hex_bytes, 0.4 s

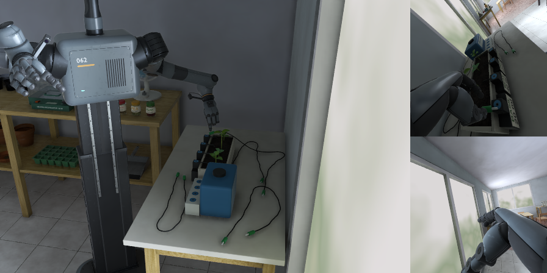R -406 326 992, 76 47 -45, -24 -44 -87, 96, tips 17 -13 122, 29 106 123, 6 107 125, -18 107 121. L 36 854 1917, 12 99 -3, -25 6 97, 12, tips 17 -27 123, 25 -66 125, 6 -44 75, -13 -40 67. Base. Camera 997, 0 43 90, 100 -1 0

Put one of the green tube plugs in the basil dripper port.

8008008008008008000008008008008008008008008008008008008007877F9852760B0F893E0B800800800800800800800800800800800800800800800
